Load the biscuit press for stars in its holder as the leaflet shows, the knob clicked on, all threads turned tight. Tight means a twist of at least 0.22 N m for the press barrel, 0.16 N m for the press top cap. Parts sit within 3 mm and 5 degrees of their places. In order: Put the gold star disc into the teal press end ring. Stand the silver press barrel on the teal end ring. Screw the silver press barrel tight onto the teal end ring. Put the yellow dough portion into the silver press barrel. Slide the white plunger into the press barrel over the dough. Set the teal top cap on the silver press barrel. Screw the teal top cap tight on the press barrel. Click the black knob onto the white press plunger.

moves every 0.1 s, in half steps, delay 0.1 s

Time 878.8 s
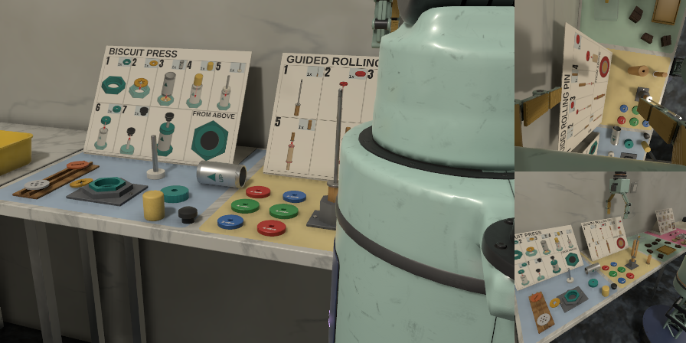C520 R568532533500600500469500405176e560357457

hold
B495500500
B483500500
B467500500
B456500500
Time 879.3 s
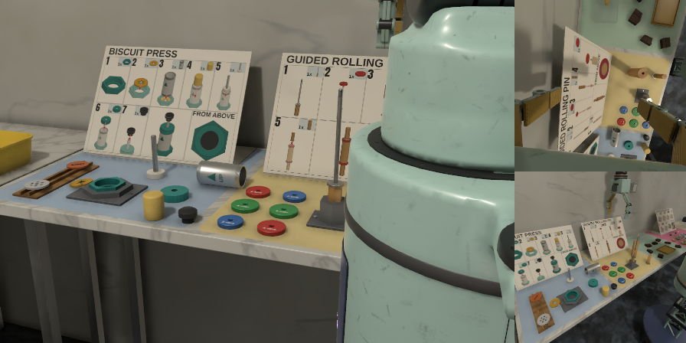C520 R572532531501600500469500405176e563357456

B452500500
B458500500
B470500500
B487500500
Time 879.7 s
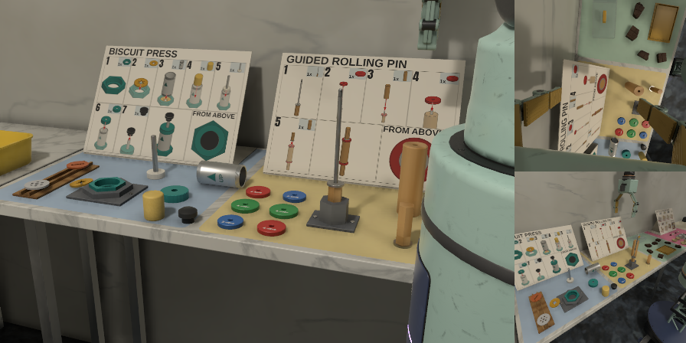C520 R590532525500600500469500405176e580357450

hold
hold
hold
hold
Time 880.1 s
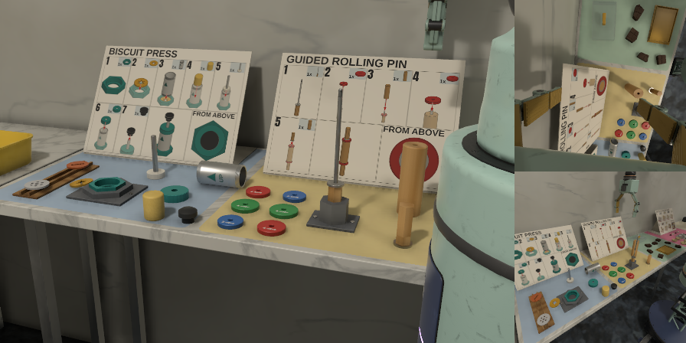C520 R591532525500600500469500405176e584357449

hold
R472500501
R442502500499500498460
R411502499499500498460
R398504498499500498460
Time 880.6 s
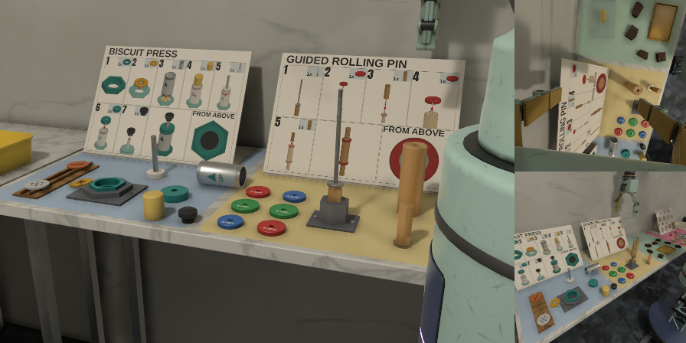C520 R585532525500600500469500405175e580357450

R391504497499500498460
R387504498500500500460
R388502500500500500460
R390502500498498501460
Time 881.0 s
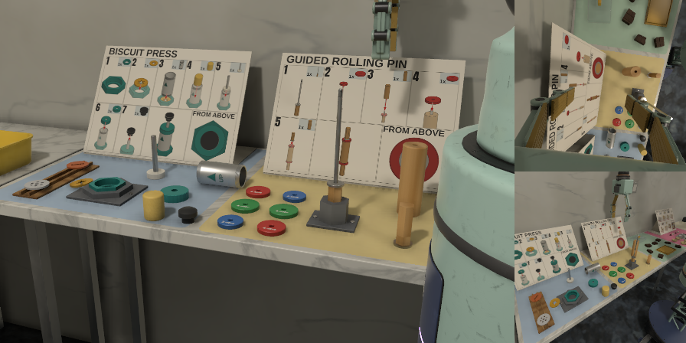C520 R563533525503600500468501405120e567358450

R387506498499498503462
R390510500499500503500
R389514498
R390518500499500503500
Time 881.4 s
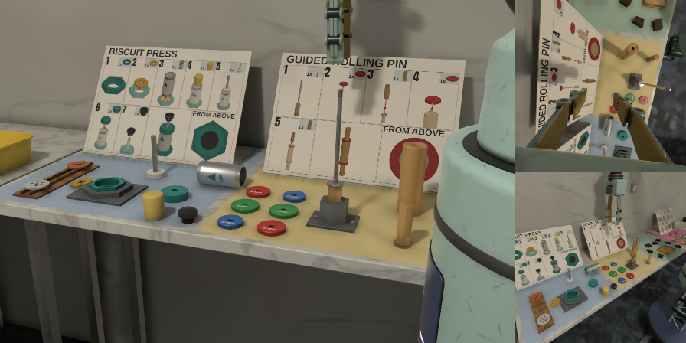C520 R540534525505600499469501405068e553360451

R392520499500500500500
R392526499
R392532501499500503500
R396536499499500503500
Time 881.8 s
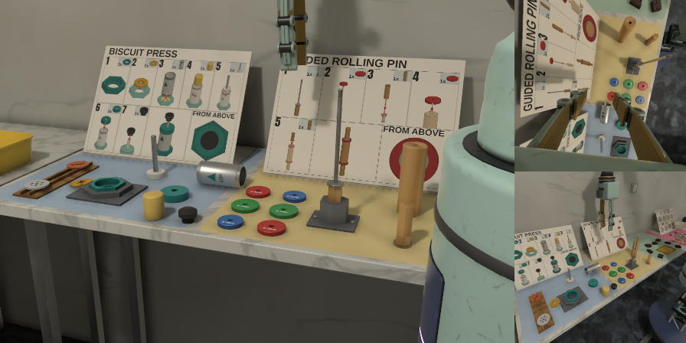C520 R517538524507600499469501405068e539364454

R396538499
R396540499501500502500
R397542501
R397544501499500503500
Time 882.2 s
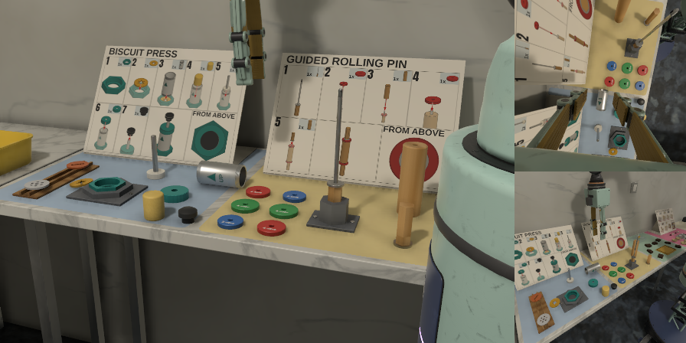C520 R495546524508600498468500405068e524372458

R396542499499500503500
R396542499501500502500
R396544499501498502500
R399544500501498502500
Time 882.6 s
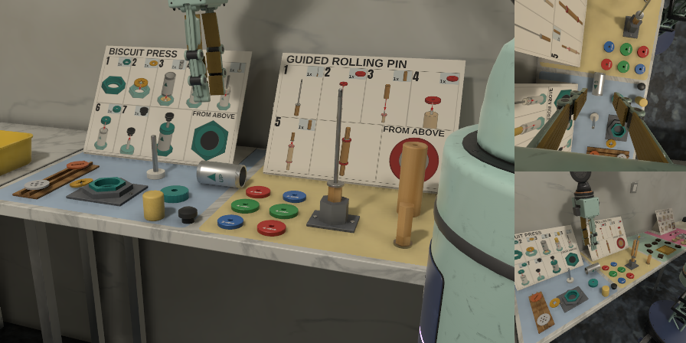C520 R473554524509600497468500405068e509383461

R397544501501500502500
R396542499501500502500
R396542499501500502500
R399544500501500502500
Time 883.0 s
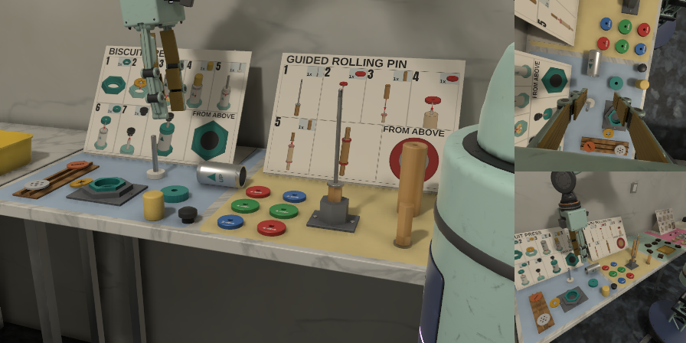C520 R451563524511599496469500405068e494395462

R397544501501500502500
R397544501501500502500
R397542501501500502500
R397542501501500502500
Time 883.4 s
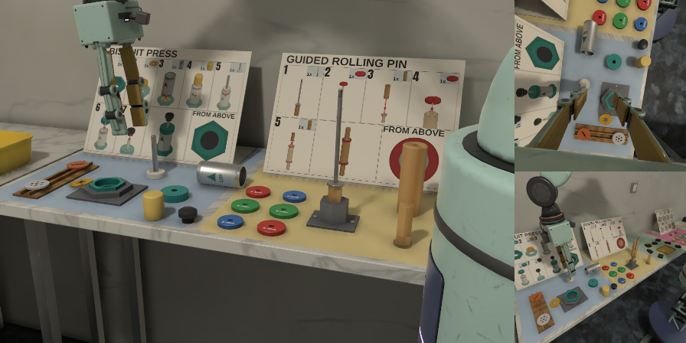C520 R430572523513599496469500405068e479410463

R398544503501500502500
R402546503
R421554502501500502500
R444558501
